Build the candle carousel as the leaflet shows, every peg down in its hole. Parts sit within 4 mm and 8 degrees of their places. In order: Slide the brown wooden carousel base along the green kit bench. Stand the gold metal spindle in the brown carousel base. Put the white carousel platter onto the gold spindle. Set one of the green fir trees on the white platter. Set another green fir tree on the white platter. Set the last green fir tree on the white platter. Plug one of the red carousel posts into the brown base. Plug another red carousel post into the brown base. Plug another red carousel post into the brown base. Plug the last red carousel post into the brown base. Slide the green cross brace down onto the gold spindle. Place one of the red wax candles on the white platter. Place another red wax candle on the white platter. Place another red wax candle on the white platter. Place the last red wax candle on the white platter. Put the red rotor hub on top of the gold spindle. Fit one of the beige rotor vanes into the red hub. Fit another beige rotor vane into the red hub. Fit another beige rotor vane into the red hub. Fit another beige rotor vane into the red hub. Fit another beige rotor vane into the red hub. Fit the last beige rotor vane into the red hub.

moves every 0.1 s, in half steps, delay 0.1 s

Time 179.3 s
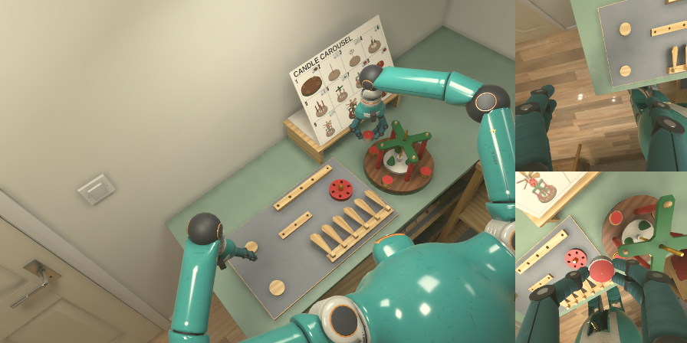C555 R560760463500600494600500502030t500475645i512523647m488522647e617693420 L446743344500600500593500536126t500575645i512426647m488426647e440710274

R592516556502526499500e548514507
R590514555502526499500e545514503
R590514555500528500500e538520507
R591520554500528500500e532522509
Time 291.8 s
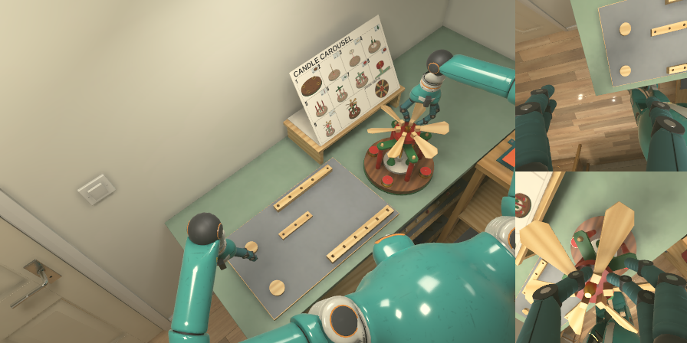C555 R595762473486599500598514483032t500479645i512541646m488515646e649698416 L446743344500600500593500536126t500575645i512426647m488426647e440711274

hold
hold
R502500499
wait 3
R498498501
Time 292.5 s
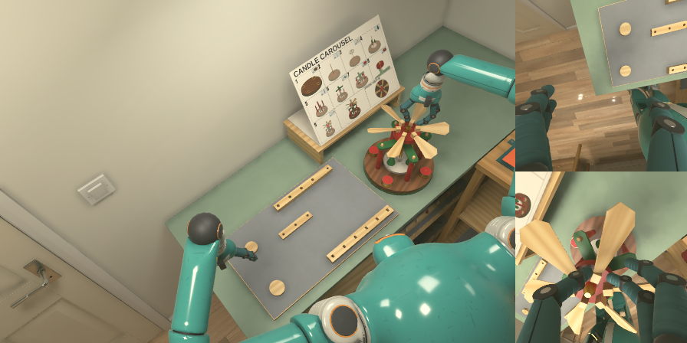C555 R595762473486599500598514483032t500479645i512541646m488515646e650698416 L446743344500600500593500536126t500575645i512426647m488426647e440711274

R497498502
hold
hold
R500500500
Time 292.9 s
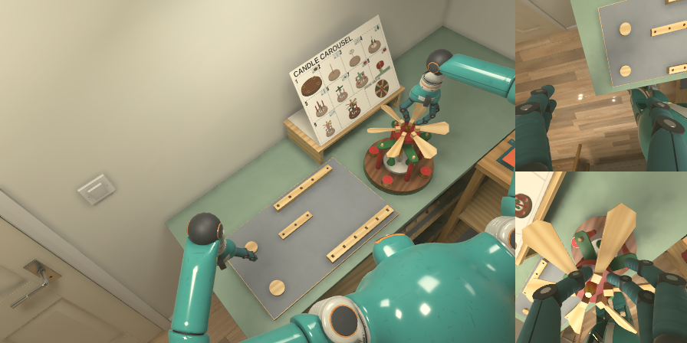C555 R595762474486599500598514483032t500479645i512541646m488515646e649698416 L446743344500600500593500536126t500575645i512426647m488426647e440711274

hold
R500498500
R500482500
R500464500
R505446496
R512440489
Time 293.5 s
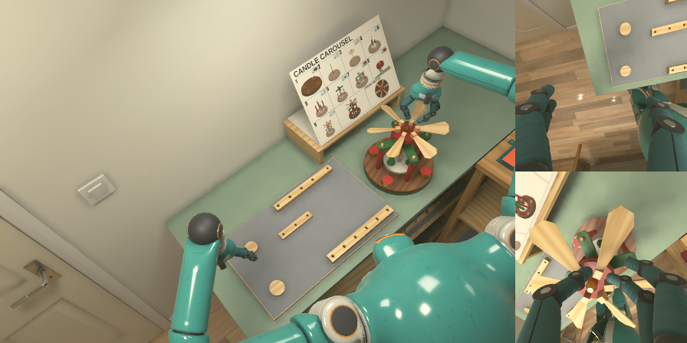C555 R595757474486599500597514483032t500479645i512541646m488515646e649697415 L446743344500600500593500536126t500575645i512426647m488426647e440711274

R534448469e536478468
R557466449
R572478436
R576490432
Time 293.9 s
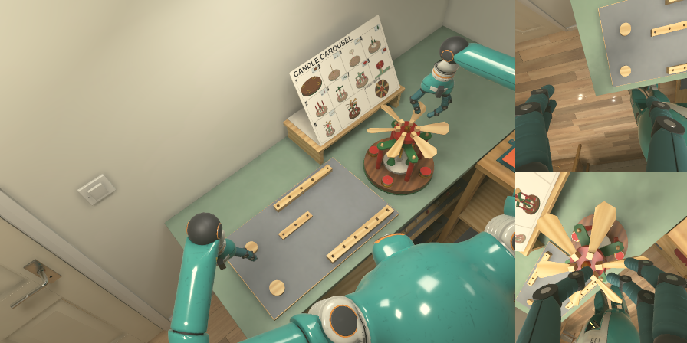C555 R603747466486599500597514483032t500479645i512541646m488515646e661694407 L446743344500600500593500536126t500575645i512426647m488426647e440710274

R578492431
R576490432
R575488433
R568490438
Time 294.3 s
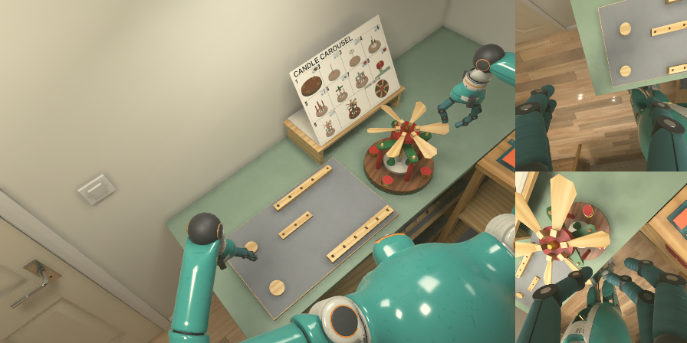C555 R620745451485599500597515483032t500479645i512541646m488515646e678701394 L446743344500600500593500536126t500575645i512426647m488426647e440710274

R554494452
R536496468
R518498484
hold
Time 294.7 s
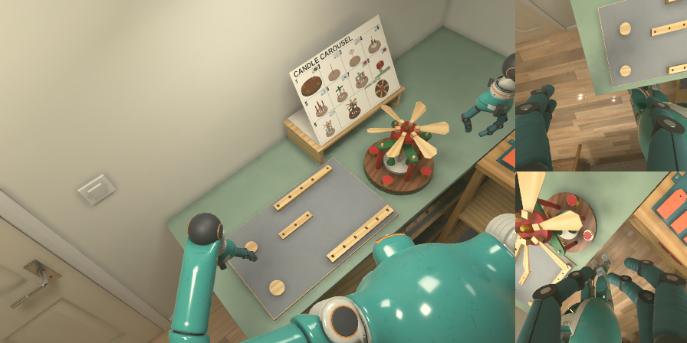C555 R630744441485599500597515483032t500479645i512541646m488515646e685706387 L446743344500600500593500536126t500575645i512426647m488426647e440710274

hold
hold
hold
hold
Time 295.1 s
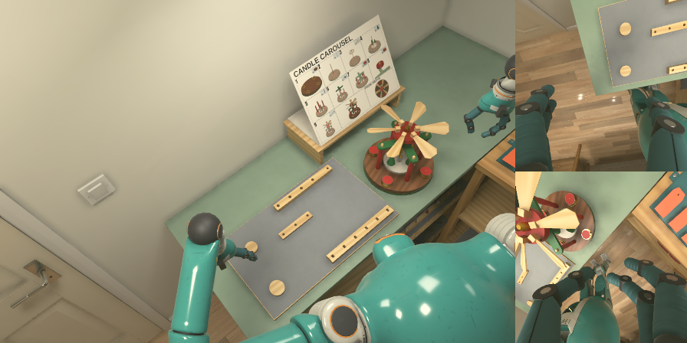C555 R630744441485599499598514483032t500479645i512541646m488515646e685706387 L446743344500600500593500536126t500575645i512426647m488426647e440710274

hold
hold
hold
hold
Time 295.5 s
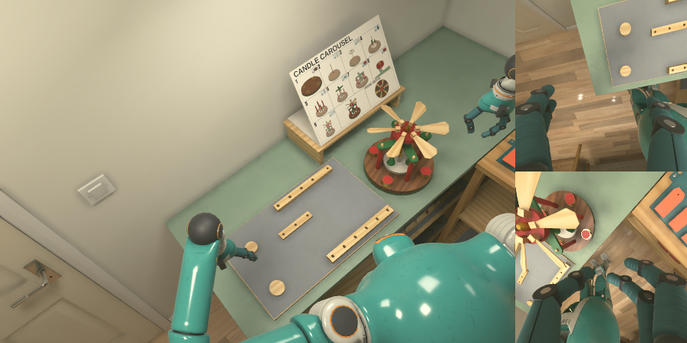C555 R630744441485599499598514483032t500479645i512541646m488515646e685706387 L446743344500600500593500536126t500575645i512426647m488426647e440710274

hold
hold
hold
hold
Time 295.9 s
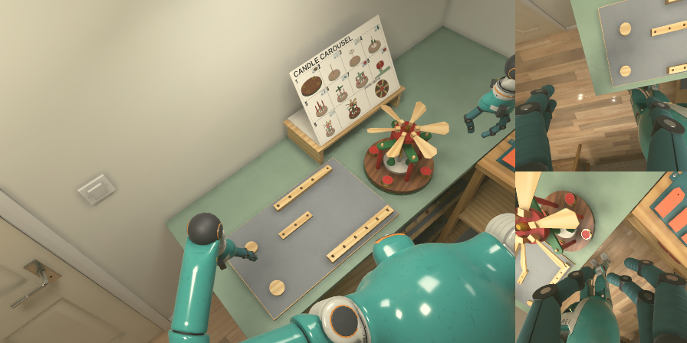C555 R630744441485599499598514483032t500479645i512541646m488515646e685706387 L446743344500600500593500536126t500575645i512426647m488426647e440710274

done
